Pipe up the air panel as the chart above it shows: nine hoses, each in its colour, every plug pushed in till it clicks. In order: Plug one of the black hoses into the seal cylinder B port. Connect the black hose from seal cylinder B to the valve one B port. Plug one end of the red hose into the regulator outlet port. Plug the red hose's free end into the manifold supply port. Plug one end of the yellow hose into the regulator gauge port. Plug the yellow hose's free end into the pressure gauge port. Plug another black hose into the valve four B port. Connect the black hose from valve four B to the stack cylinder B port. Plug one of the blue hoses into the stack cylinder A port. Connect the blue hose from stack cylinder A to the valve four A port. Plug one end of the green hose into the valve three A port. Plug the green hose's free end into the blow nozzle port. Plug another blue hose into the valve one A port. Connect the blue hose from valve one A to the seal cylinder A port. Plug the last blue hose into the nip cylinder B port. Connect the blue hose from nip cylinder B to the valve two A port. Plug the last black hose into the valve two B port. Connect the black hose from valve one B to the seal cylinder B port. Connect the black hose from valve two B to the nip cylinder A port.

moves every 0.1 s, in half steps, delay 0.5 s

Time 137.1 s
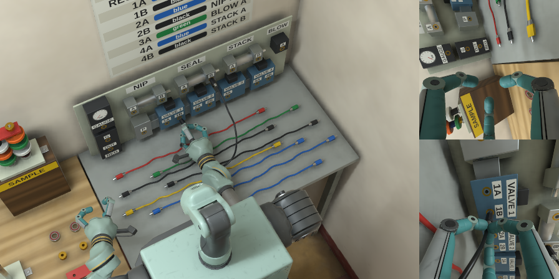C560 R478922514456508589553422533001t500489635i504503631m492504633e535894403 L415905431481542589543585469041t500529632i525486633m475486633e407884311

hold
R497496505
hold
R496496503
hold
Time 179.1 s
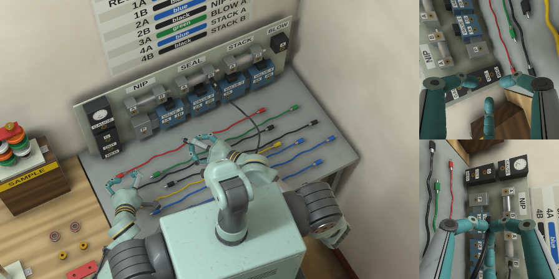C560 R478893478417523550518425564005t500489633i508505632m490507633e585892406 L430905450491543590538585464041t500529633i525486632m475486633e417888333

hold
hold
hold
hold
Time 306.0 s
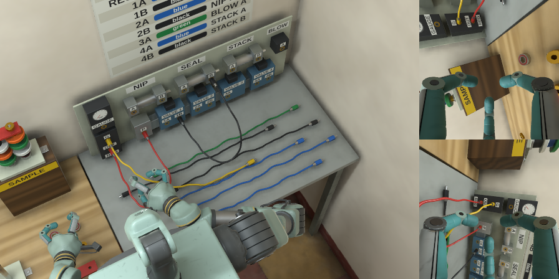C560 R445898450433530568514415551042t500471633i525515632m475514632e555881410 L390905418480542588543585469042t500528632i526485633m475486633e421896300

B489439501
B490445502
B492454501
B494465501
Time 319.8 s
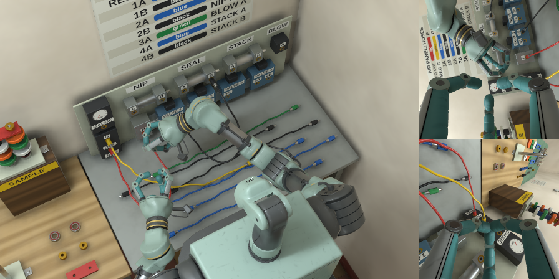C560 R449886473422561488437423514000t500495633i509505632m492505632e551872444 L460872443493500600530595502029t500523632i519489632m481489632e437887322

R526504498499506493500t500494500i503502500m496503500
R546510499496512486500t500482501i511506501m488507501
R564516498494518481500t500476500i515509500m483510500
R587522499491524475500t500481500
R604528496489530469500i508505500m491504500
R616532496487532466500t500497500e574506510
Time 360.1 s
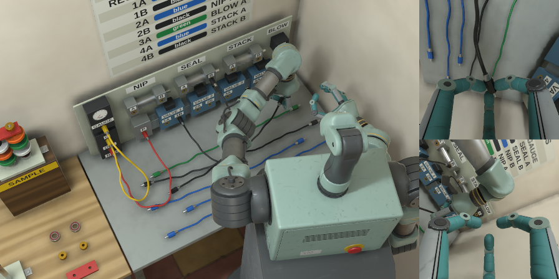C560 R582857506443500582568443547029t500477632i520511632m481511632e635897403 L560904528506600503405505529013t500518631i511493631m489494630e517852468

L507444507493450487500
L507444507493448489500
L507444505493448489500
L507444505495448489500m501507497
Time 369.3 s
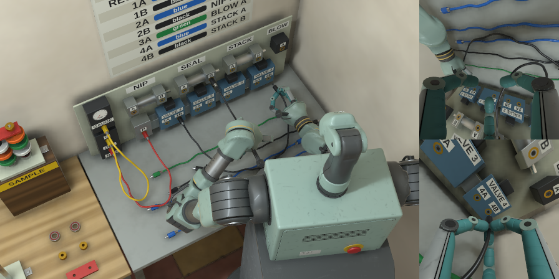C560 R558921550453504588579458544005t500490633i509505633m490506633e621886446 L531900486519586547449550430041t500529632i525486633m475486633e480888415

L411544450470456495500e456482461
L415542452470458495500e460480463
L421538455472462495500e463482468
L434532462476468497500
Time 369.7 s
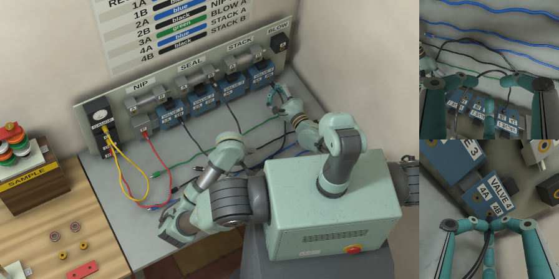C560 R557922554454505588579458544005t500490633i509505633m490506633e617883451 L516908476507592539466539414041t500529632i525486633m475486633e474888405

L449524470482476498500
R502496498 L468514480490484499500
hold
hold
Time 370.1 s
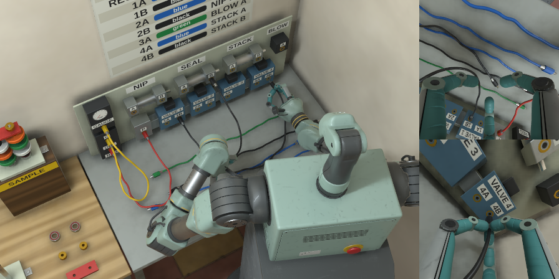C560 R557922554454505588579458544005t500490633i509505633m490506633e617883451 L502916468503597524489524404041t500529632i525486633m475486633e467885398

hold
L502498498
hold
hold
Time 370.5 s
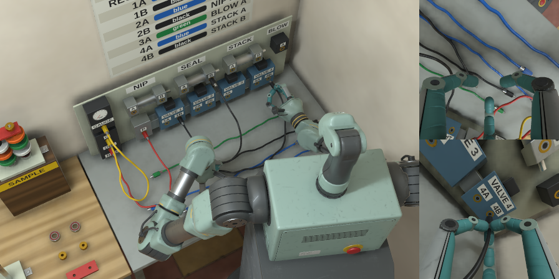C560 R556922554454505588579458544005t500490633i509505633m490506633e617884451 L492921462502599513504513401041t500529632i525486633m475486633e462883394

hold
L504498498
R504496496
hold
L504498500
hold
R502496498
hold
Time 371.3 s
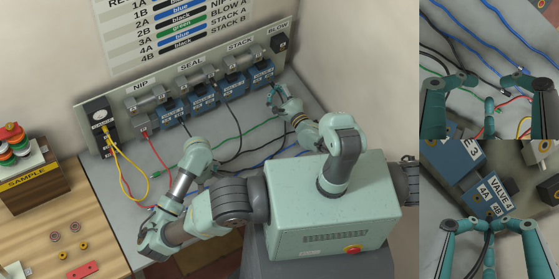C560 R557922554454505588579458544005t500490633i509505633m490506633e617883451 L491921462502599513505513401041t500529632i525486633m475486633e462883393

hold
R500496502
R497496506498500500500
R495494509
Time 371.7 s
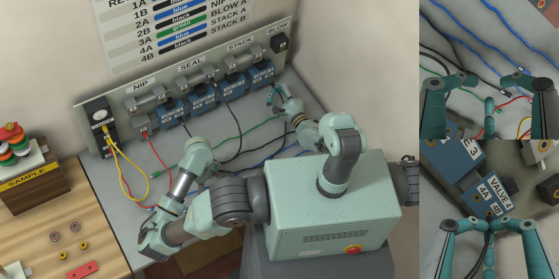C560 R557922554454505588579458544005t500490633i509505633m490506633e618884451 L492921462502599513505513401041t500529632i525486633m475486633e462883394

R495494509498500498500
R495496509
R497496508
R497496506
R500496504
R500496502
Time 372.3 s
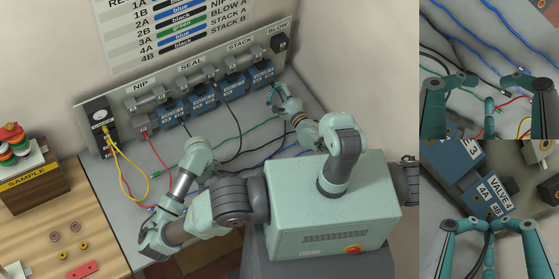C560 R557922555454505588579458544005t500490633i509505633m490506633e617883452 L492921462502599513505513401041t500529632i525486633m475486633e462883394

hold
Rt500513490i482490484m518489484
Rt500515488i481489482m520488481
Rt500516487i479488480m522487479
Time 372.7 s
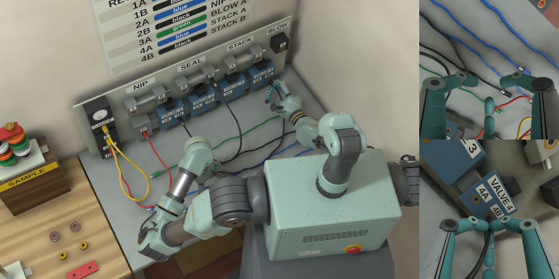C560 R556922557454506588579458544005t500490633i509505633m490506633e615882454 L492921462502599513505513401041t500529632i525486633m475486633e462883394

hold
R498494502
R497494506
R493492511
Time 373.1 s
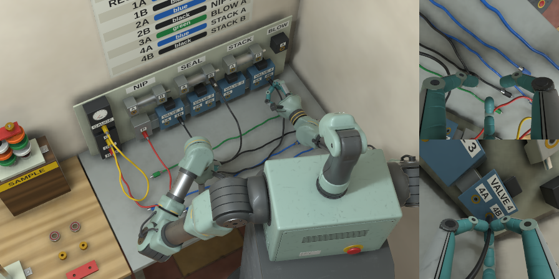C560 R555922557454506588579458544005t500490633i509505633m490506633e615881454 L492921462502599513505513401041t500529632i525486633m475486633e462883394

R490490517
R487488523
R485488524
R485486526
R482484530500500502500
R483484528 L500500502498500500500
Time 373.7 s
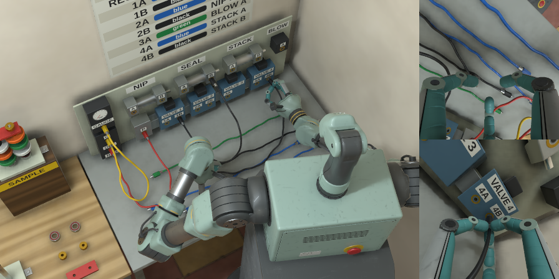C560 R555922558454506588579458544005t500490632i510505633m490506633e614881455 L492921462502599513505513401041t500529632i525486633m475486633e462883394

hold
hold
hold
hold
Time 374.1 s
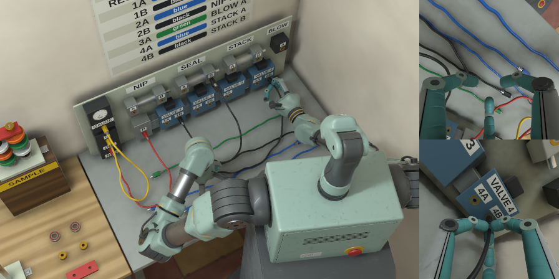C560 R554922560454507588579457544006t500490632i509505632m490505633e610878458 L492921462501599513505513401041t500529632i525486633m475486633e462883394

R495488507
R503492494
R503492492
Rt500517488i479489482m522488481
R501492494t500509492i487493488m514493487
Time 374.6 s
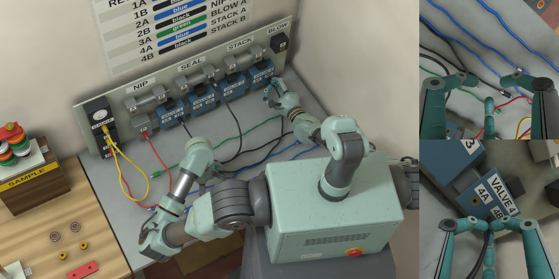C560 R554922560454507588579458545006t500489632i510505631m490505632e608876459 L492921461501599512505512401041t500529632i525486633m475486633e462883394

Rt500494499i502502497m498502496
Rt500483500i514508500m486508499
Rt500480502i517510501m484510500 L500496496
Rm485509502
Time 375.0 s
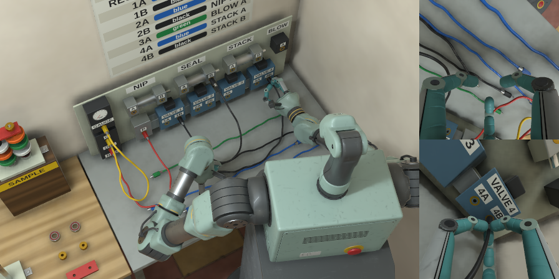C560 R554922560454507588579458545006t500489632i510505632m490505633e611878458 L492921462502599512505512401041t500529632i525486633m475486633e462883395

Rt500495500i507504501m493504501
R504498496m499501501
hold
hold
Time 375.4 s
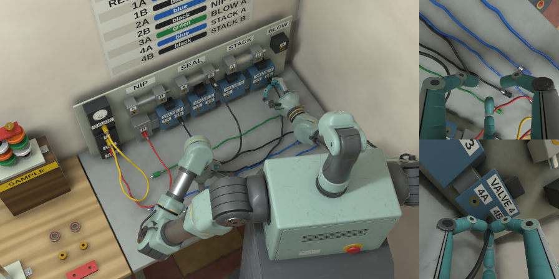C560 R554922560453506588579458545013t500484631i511507630m488507630e611879457 L492921462502599512505512401041t500529632i525486633m475486633e462883394

hold
hold
hold
hold
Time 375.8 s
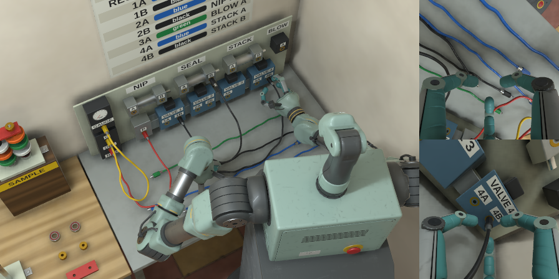C560 R554922559454506588579458545043t500471633i525515632m474515632e612879457 L491921462502599512505512401041t500529632i525486633m475486633e462883394

hold
R505496493
R508494487
R513494475
R518492464
R528488449
R536482436498498498500
R545470425494494495500
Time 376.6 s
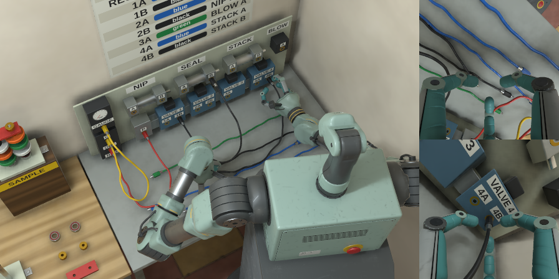C560 R554922559454506588579458545042t500471632i525515632m475514633e612879457 L491921462502599512505512401041t500529632i525486633m475486633e462883394

R552458417493490493500
R556446416489486493500
R560438418487484490500
R559434422485482488500
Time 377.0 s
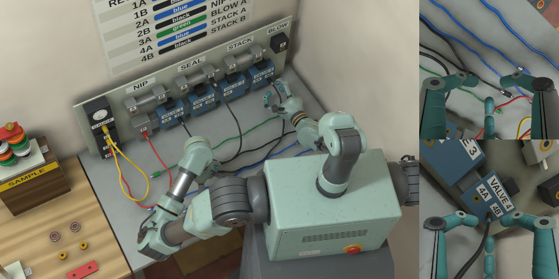C560 R557921554454507588579458545042t500471632i525515632m475514633e617884451 L492921462502599512505512401041t500529632i525486633m475486633e462883394

R561434424483482486500
R561434424482480484500
R561434424482480484500
R559434424482480484500
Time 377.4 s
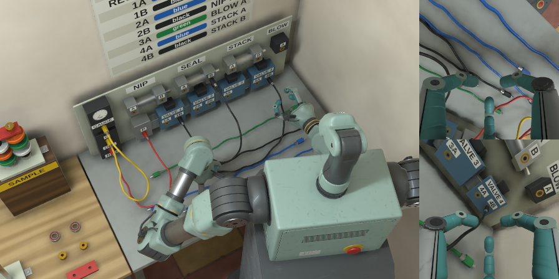C560 R565916541449513585575458551042t500471632i525515632m475514633e627892432 L492921462502599512505512401041t500529632i525486633m475486633e462883394

R557436424482480486500
R552440432482482486500
R545450439483484488500
R534460454487488490500
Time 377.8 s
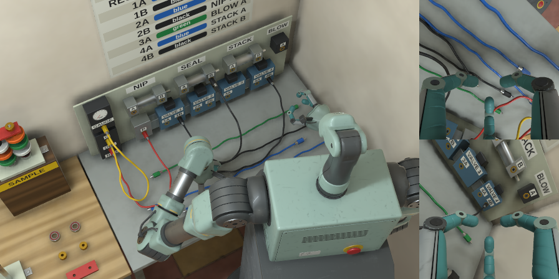C560 R574906529443525578566458562042t500471632i525515632m475514633e631896417 L491921462502599512505512401041t500529632i525486633m475486633e462883394

R524472467493490495500e544482505
R514482482496494498500
R507490491
hold
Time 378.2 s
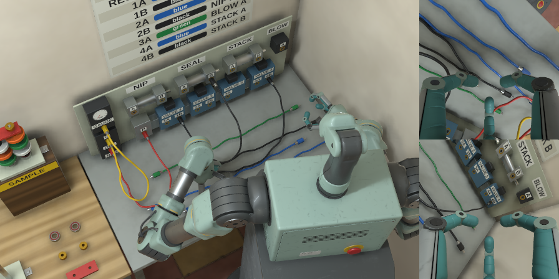C560 R583897517438537569556460573042t500471632i525515632m475514633e644894414 L492921462502599512505512401041t500529632i525486633m475486633e462883394

hold
hold
hold
hold
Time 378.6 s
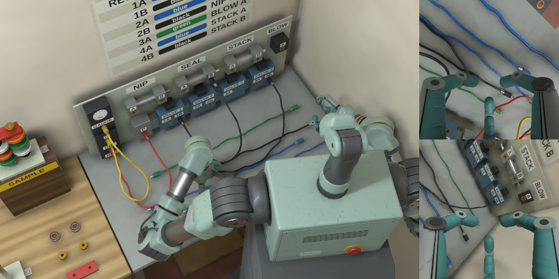C560 R587893512436543564551462577042t500471632i525515632m475514633e653891414 L492921462502599512505512401041t500529632i525486633m475486633e462883394

hold
R500498500
hold
hold
R500498498
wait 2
L499502508496500502500
L496506522488502501500
L489514543476504501500
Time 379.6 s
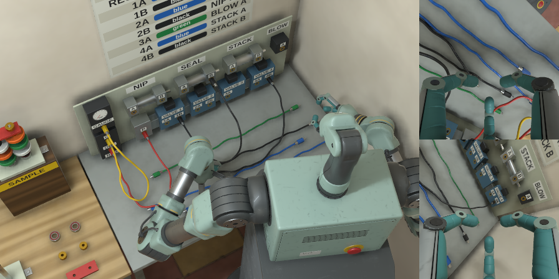C560 R587892512435543563550462577042t500471632i525515632m475514633e653891414 L492921462502599512505512401041t500529632i525486633m475486633e462883394

L485520563466506500500
L481526574458506501500e498464637
L481526578458506501500e506460640
L483520564464506502500e511460618
L487512547474504501500e512468588
L493504525
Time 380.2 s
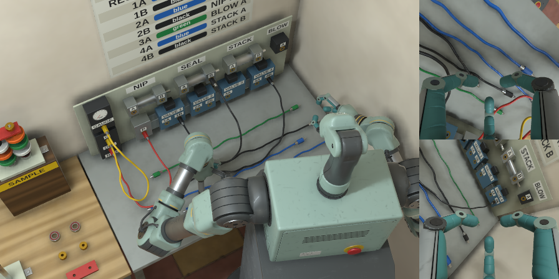C560 R587892512435543563550462577042t500471632i525515632m475514633e653891414 L491922465501600507504507400041t500529632i525486633m475486633e461882399

L497500510494502499500
hold
hold
hold
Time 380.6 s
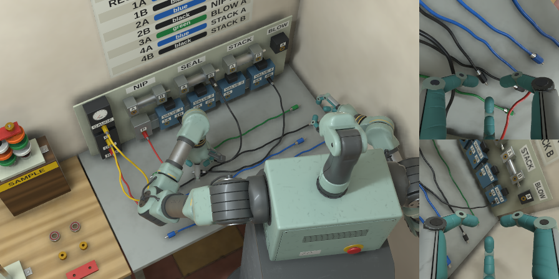C560 R587893512435543563550462577042t500471632i525515632m475514633e653891414 L488927476501599484501484401041t500529632i525486633m475486633e462876420

hold
hold
L502502498t500495500i496502500m504502500
L504506496t500488500i489506500m511506500
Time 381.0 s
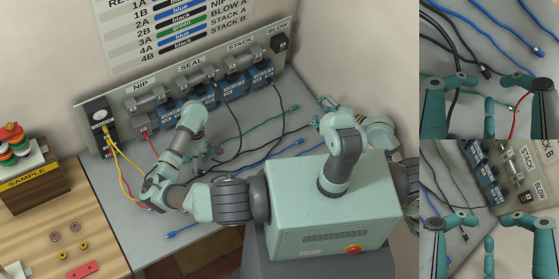C560 R587892512435543563550462577042t500471632i525515632m475514633e653891414 L487928479500597477500477403041t500529632i525486633m475486633e463874426

L507514495500498500500t500488500
L507520493t500490500i489506499m510506499
L507524493t500494500i495503499m505503499
L507524493t500499500i496502500m503502500
L507520495t500498500
L506516497t500500499i496502498m504502498
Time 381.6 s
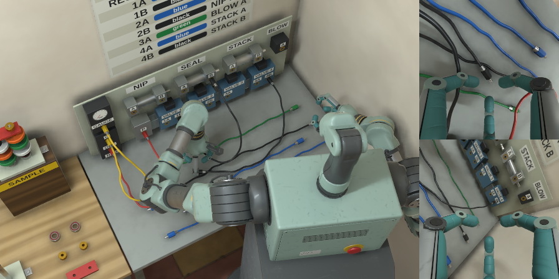C560 R587892512435543563550462577042t500471632i525515632m475514633e653891414 L487929479500597477500477403033t500524632i522488633m478488633e463874426

L502514496t500499500i499500500m501500500
L502512498
L500510498
L500506498t500504500i505498500m495497500
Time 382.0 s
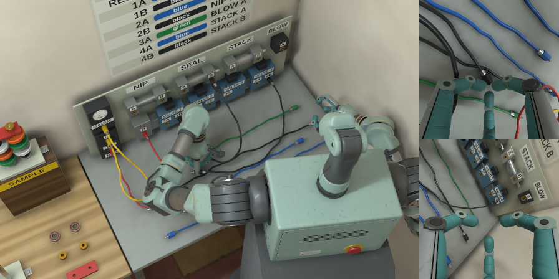C560 R587892512435543563550462577042t500471632i525515632m475514633e653891414 L488932479501597477500477403012t500514633i513493633m488493632e465876425

L500504498i505498500m495497500
L500504500t500504500i505497500m496498500
L502506500i504498501
L502506500i504498501
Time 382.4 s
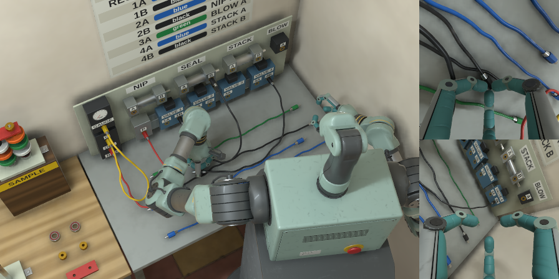C560 R587892512435543563550462577042t500471632i525515632m475514633e653891414 L489935478501597477500477403009t500514632i510494632m489494632e467877425

L502504500i504498502
L500502502t500502500m498499500
L496502502i501499500
L494504501
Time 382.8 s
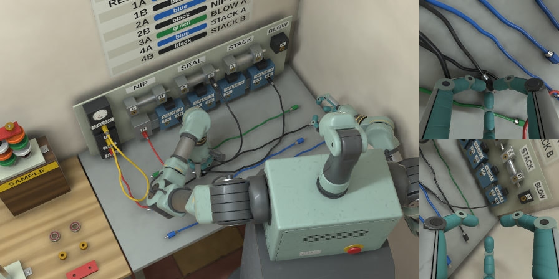C560 R587892512435543563550462577042t500471632i525515632m475514633e653891414 L489937478501597477500477403017t500517632i513492631m485491632e467878424

L492506499
L492506497
L494506497
L496504498
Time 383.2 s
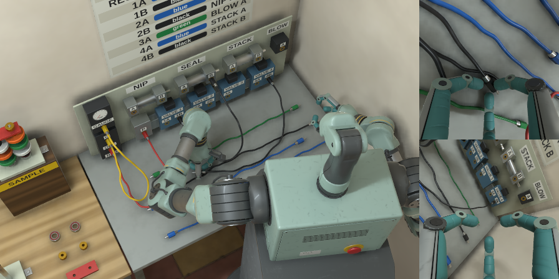C560 R587892512435543563550462577042t500471632i525515632m475514633e653891414 L489938479501597477500477403021t500518632i517490633m485491632e468878425

L498504498
Li497502501m503502501
L499504494i496502501m504502501
hold
